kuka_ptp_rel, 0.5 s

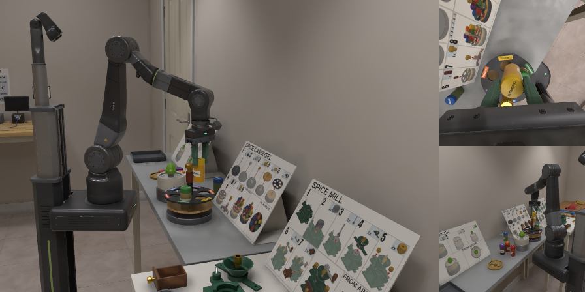R joints 15 20 90 0 71 28, 450 -169 243, 0 0 -100, -68 -74 0, 40. Torso joints 491. Camera 474 -1651 641, 3 97 -22, 100 -3 2

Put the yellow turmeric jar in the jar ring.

PTP_REL {A1 -2.78, A2 0.27, A3 1.54, A4 0.00, A5 -1.82, A6 2.78}
GRIP(29.7)
